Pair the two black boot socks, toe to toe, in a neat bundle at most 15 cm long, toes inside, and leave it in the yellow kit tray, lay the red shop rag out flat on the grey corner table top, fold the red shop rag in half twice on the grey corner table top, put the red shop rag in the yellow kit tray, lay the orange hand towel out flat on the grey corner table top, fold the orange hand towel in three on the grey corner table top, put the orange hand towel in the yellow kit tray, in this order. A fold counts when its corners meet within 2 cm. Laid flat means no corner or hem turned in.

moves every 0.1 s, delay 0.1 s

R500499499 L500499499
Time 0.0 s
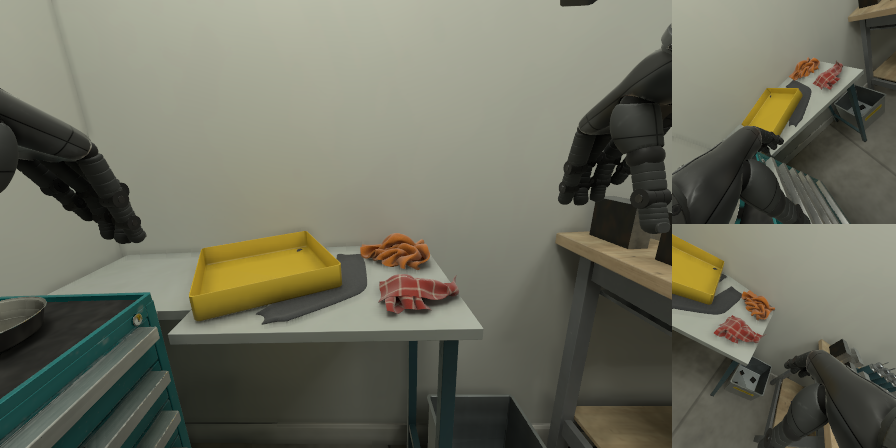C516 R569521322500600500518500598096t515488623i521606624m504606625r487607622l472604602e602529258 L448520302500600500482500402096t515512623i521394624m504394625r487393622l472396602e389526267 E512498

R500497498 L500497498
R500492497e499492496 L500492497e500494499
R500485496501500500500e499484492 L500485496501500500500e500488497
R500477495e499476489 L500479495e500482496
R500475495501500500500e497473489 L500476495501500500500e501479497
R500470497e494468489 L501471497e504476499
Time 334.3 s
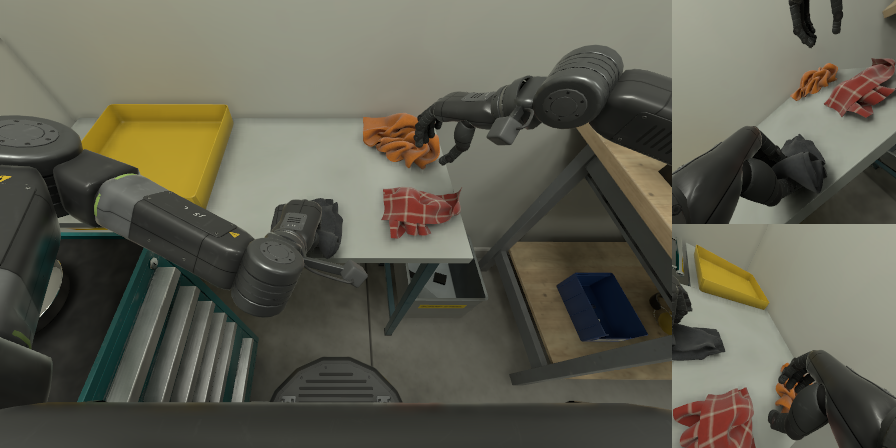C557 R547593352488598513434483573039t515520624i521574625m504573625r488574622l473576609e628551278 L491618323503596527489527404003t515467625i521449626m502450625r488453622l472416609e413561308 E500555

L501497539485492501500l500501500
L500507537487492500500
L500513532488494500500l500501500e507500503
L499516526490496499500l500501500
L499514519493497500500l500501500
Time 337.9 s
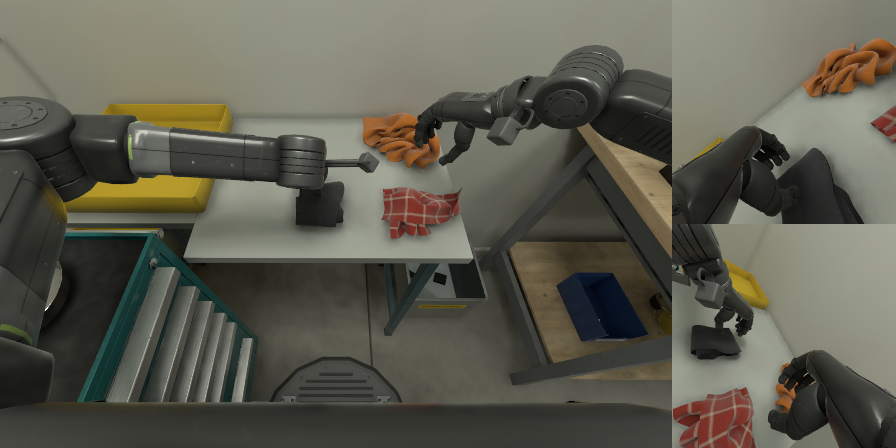C557 R547594352489598513434483573039t515520624i521574625m504573625r488574622l473576609e628551277 L492617356499599513503513401037t515479624i521428625m504428625r488427622l472425609e416557310 E500555

L494474486497507500500
L492478474495511500500
L490482468493513500500
L491488471494512500500
L493492479495509500500
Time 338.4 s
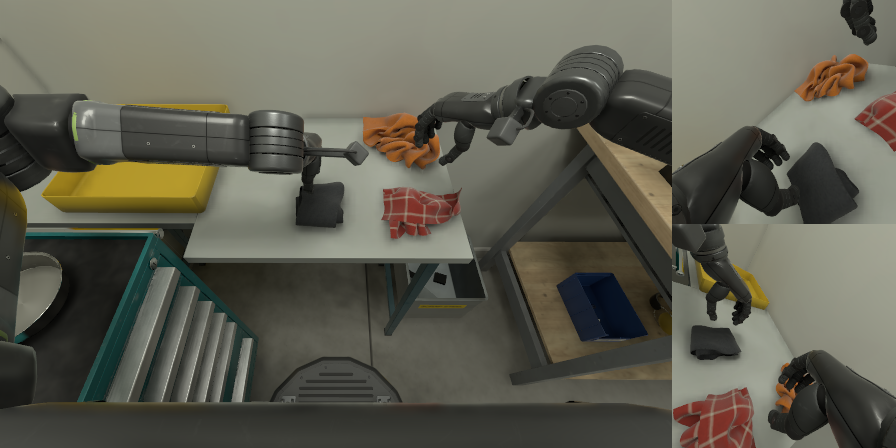C557 R547593352488598513434483573039t515520624i521574625m504573625r488574622l473576609e628551277 L489609347501600506488506401037t515479624i521428625m504428625r488427622l472425609e409551307 E500555

L497496488
L499497495
hold
hold
hold
L500501497t500506500i500494500m500494500r500494500l500494500
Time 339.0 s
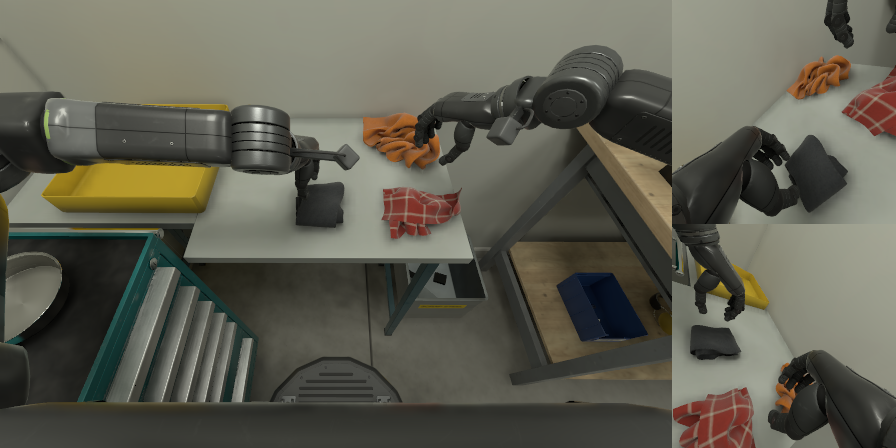C557 R547594352488599513434483573039t515520624i521574625m504573625r488574622l473576609e628551277 L488607343501600503483503402037t515479624i521428625m504428625r488427622l472425609e405549305 E500555

L502503494499500501500t500511500i500488500m500488500r500488500l500489500
L505507490t500516500i500484500m500484500r500486500l501488500
L507510487498500500500t500516500i500484500m500484500r500484500l501489499e507503504
L507512487498500500500e507504504
L505513489l500494498e508504504
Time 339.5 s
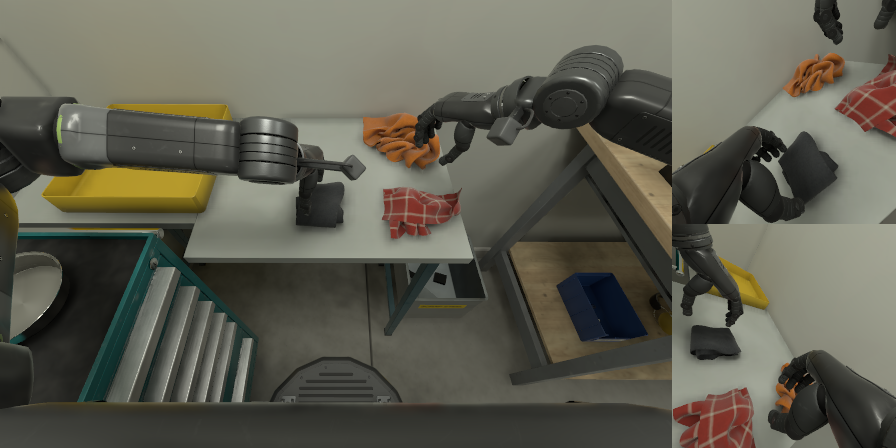C557 R547594352489598513434483573039t515520624i521574625m504573625r488574622l473576609e628551277 L491610339500600501483501402073t515497624i521409626m504409625r488409622l473409609e407550306 E500555

L503514493499500500500e506506503
L501514495e502510501
L500513498e500510500
L499512498e501508500
L499510499
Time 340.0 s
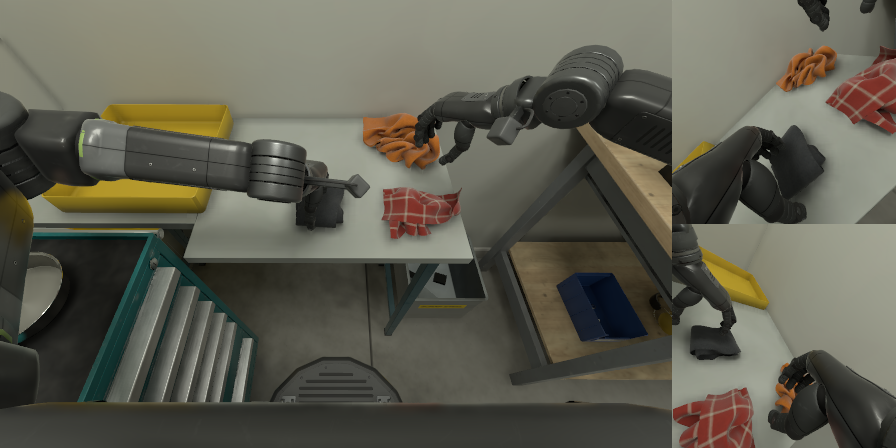C557 R547594352489598513434483573039t515520624i521574625m504573625r488574622l473576609e628552278 L492617337500600500483500401079t515500624i521406626m504406625r488406622l472405607e409554307 E500555

L499506499
hold
hold
hold
L499505499
L499511499
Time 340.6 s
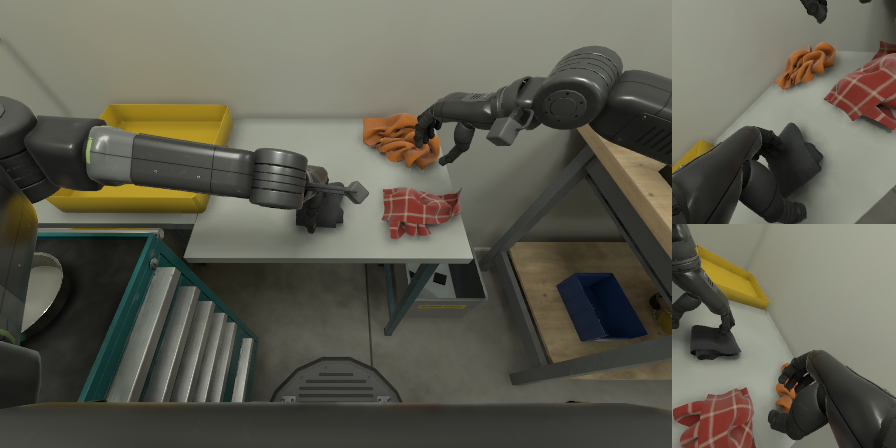C557 R547594352489598513434483573039t515520624i521574625m504573625r488574622l473576609e628552277 L492620337500600500483500402079t515500624i521406626m504406625r488406622l472405607e409555307 E500555

L499516499
L499516499
L497513496
L494508492
L485503482
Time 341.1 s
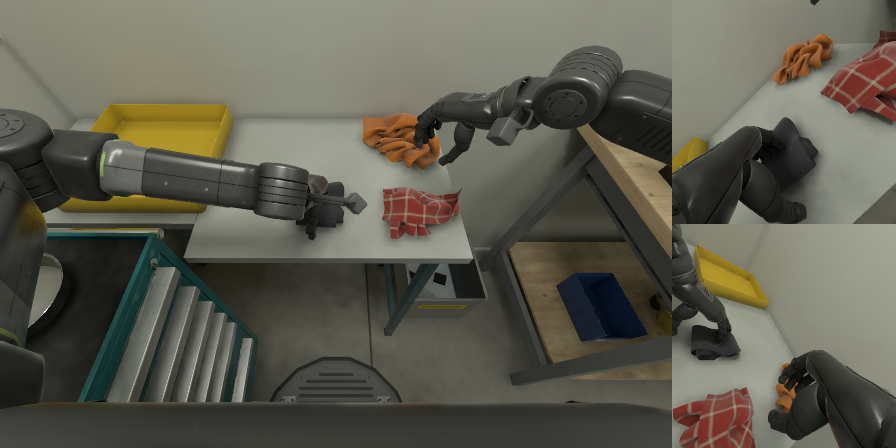C557 R547594352488599513434483573039t515520624i521574625m504573625r488574622l473576609e628552277 L492626336500600500483500402079t515500624i521406625m504406625r488406622l472405607e410560307 E500555

L477501472i500501500
L471501465500500500500e474500484
L472502465502500500500e475501484
L479504474507500499500m500501500
L487507483512500498500
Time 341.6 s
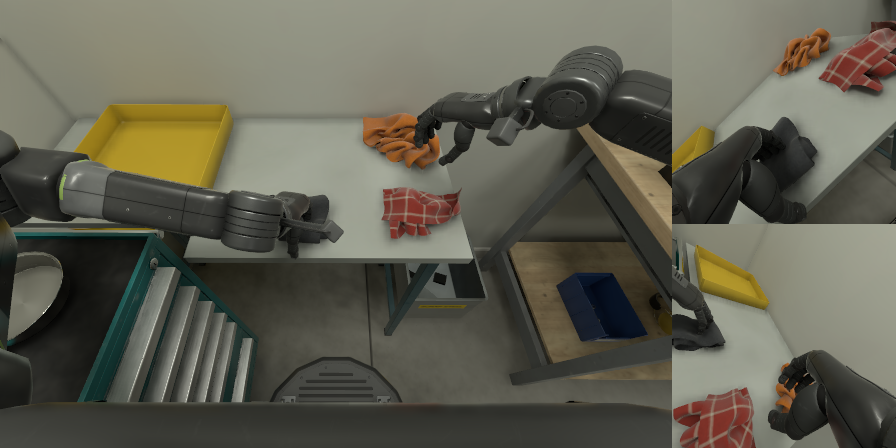C557 R547594352488598513434483573039t515520624i521574625m504573625r488574622l473576609e628552278 L482627325500600502483502402080t515500624i521406625m504405625r488406622l472405607e400560301 E500555

L494509491517500497500
L497510495519500497500m499502500
L499510496521500496500i501502500e502527494
L499510497520500496500e503525494
L499508497517500497500e504522495
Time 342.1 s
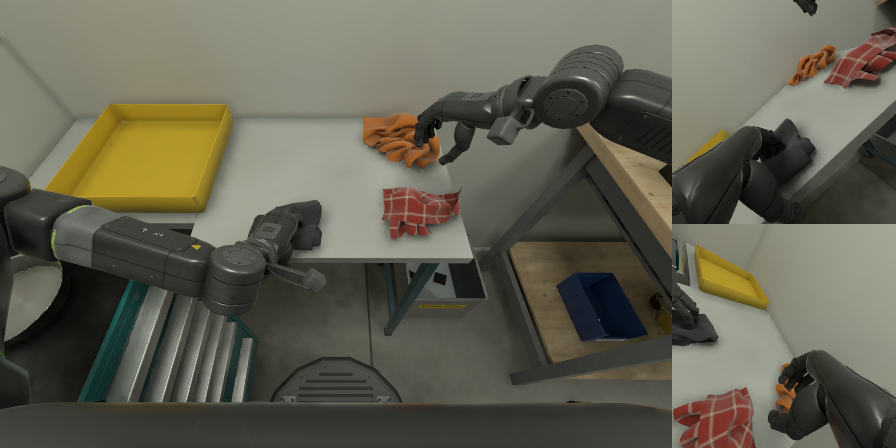C557 R547593352488598513434483573039t515520624i521574625m504573625r488574622l473576609e628551278 L479630322505596529483529406079t515500624i521406625m504406625r488406622l472405607e397570297 E500555

L499506498513500498500i500501500e503518496
L499504498m500501501e502511498
L499502499503500499500e501505498
Le501501499
hold
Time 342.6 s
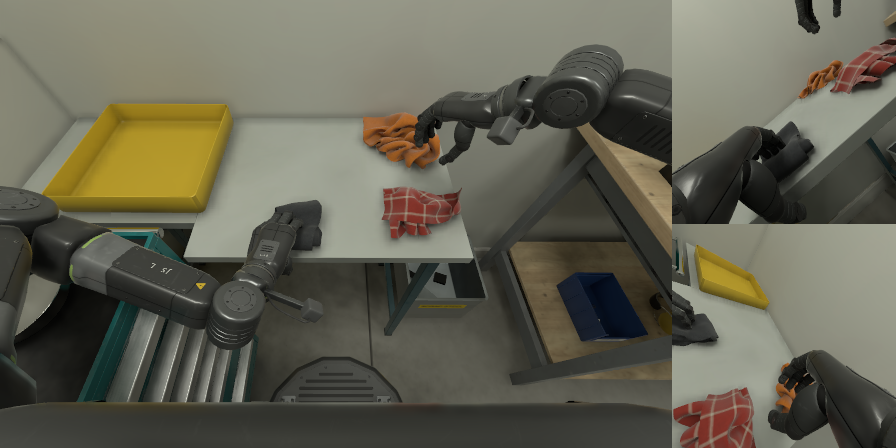C557 R547593352489599513434483573039t515520624i521574625m504573625r488574622l473576609e628551278 L480632322508588546484547413079t515500624i521406625m504406626r488406622l472405607e398577295 E500555

hold
L500499499t500494500i500507500m500505499r500505500l500504502
L500498498
Lt500494500i500507500m500505500r500505500l500504502
L500499497t500495500i500507500m500505500r500505500l500505501
